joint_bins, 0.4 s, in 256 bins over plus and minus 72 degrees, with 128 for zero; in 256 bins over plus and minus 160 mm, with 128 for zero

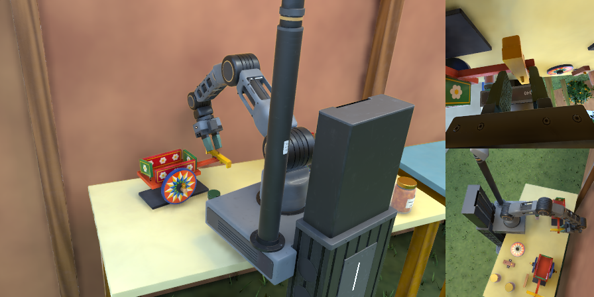R joints 6 54 76 -3 84 -4, 504 -60 881, -57 0 -82, -1 -100 0, 29. Torso joints 507. Base. Camera -680 787 1585, 72 -54 -44, -59 -81 4

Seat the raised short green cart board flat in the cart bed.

118 114 136 134 126 136 162 128 128 128 128
